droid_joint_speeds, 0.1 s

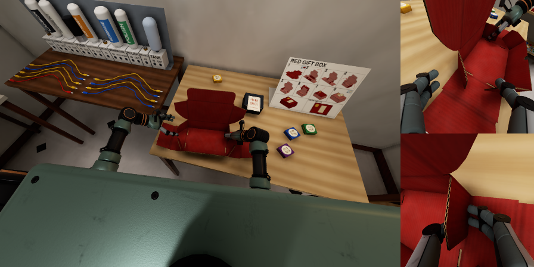R joints -3 -5 97 20 -72 79, 490 -116 22, 37 39 -84, 20 -92 -34, 0, tips 0 -8 145, 12 8 146, -12 8 143. L joints 2 24 90 74 -77 23, 482 203 89, 24 -75 -62, -90 -41 16, 104, tips 0 61 146, 12 -60 147, -12 -60 147. Torso joints 756. Base. Camera 115 8 738, 46 5 -89, 12 -99 0

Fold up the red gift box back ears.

[0.00, 0.00, 0.00, 0.00, 0.00, 0.00, 1.00, 0.000, 0.000, 0.000, 0.000, 0.000, 0.000, 0.000, 0.000, 0.000, 0.57, -0.07, -1.07, 0.27, -0.72, -1.37, 0.17, 0.000, 0.000, 0.000, 0.000, 0.000, 0.000, 0.000, 0.000, 0.000, 0.000, 0.000, 0.000, 0.00]
